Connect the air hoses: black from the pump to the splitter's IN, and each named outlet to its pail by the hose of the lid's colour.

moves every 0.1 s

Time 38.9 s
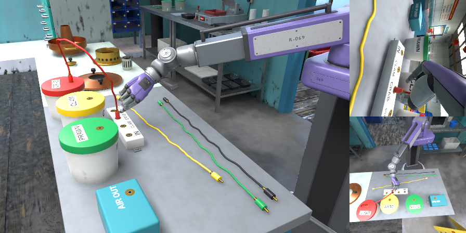C529 R460608471432571518475500403012t515526622i515569623m507536586r492532578l482532571e523564487

R537485512500508501500
R529489529500513501500
R517497544500515501500
R502505553501516500500
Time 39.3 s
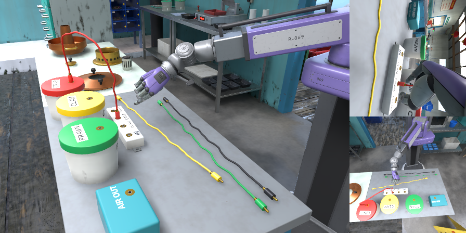C529 R471605481434570527461500408012t515526622i515569623m507536586r492532578l482532571e537561490

R491509554501515500500
R481511552501515501500
R476512551501516501500
R471513548501516501500
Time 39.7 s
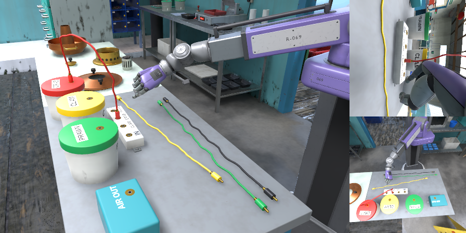C529 R467608499439569539446500416012t515526622i515569623m507536586r492532578l482532571e533565500

R468513546502516501500
R464514543502516501500
R462514541501516501500
R461514539501516501500
